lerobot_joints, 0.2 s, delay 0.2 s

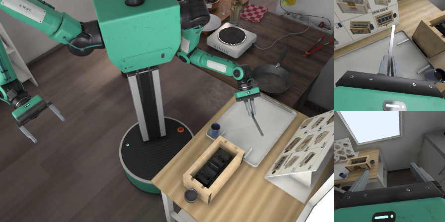R joints -1 143 -57 135 74 51 -162, 392 -436 427, 78 49 -40, 53 -85 -1, 110. L joints -27 2 35 129 39 -62 144, 381 437 125, 75 -1 -66, -9 -99 -9, 9. Torso joints 803. Base. Camera 1096 -146 1242, -61 13 -78, 29 96 -6
{"right_j1.pos": -1.4, "right_j2.pos": 143.0, "right_j3.pos": -57.0, "right_j4.pos": 135.5, "right_j5.pos": 74.3, "right_j6.pos": 51.0, "right_j7.pos": -162.3, "right_grip.pos": 100, "left_j1.pos": -27.2, "left_j2.pos": 2.0, "left_j3.pos": 34.5, "left_j4.pos": 128.5, "left_j5.pos": 39.5, "left_j6.pos": -62.2, "left_j7.pos": 143.8, "left_grip.pos": 9, "t1.pos": 803.1, "forward.pos": 0.0, "left.pos": 0.0, "turn_left.pos": 0.0}

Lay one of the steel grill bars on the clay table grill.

{"right_j1.pos": -1.5, "right_j2.pos": 142.8, "right_j3.pos": -57.0, "right_j4.pos": 135.4, "right_j5.pos": 74.3, "right_j6.pos": 50.9, "right_j7.pos": -162.4, "right_grip.pos": 100, "left_j1.pos": -21.5, "left_j2.pos": 5.7, "left_j3.pos": 22.8, "left_j4.pos": 130.2, "left_j5.pos": 36.6, "left_j6.pos": -68.2, "left_j7.pos": 141.8, "left_grip.pos": 0, "t1.pos": 804.0, "forward.pos": 0.0, "left.pos": 0.0, "turn_left.pos": 0.0}
